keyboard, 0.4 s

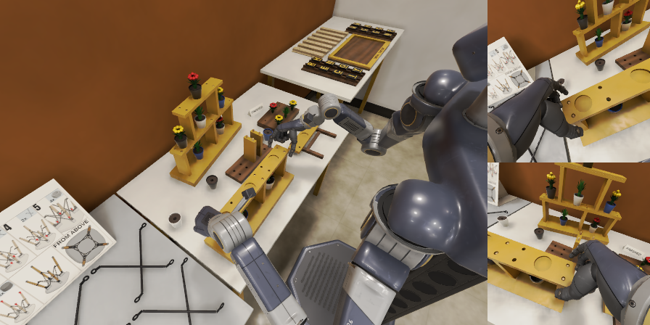R 128 675 673, -24 91 -35, -82 0 57, 52, tips 15 1 124, 15 92 126, 6 44 73, -10 41 62, -21 39 57. L -89 677 356, 15 97 21, 82 0 -57, 55, tips 15 1 125, 15 -94 125, 7 -44 73, -10 -40 64, -22 -39 57. Base. Camera 846, -2 74 67, 100 2 0

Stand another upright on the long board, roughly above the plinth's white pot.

R> d1 r19 ring 0 0 2 little -1 -1 2 L> r21 w1 middle 0 -1 1 little 0 1 2
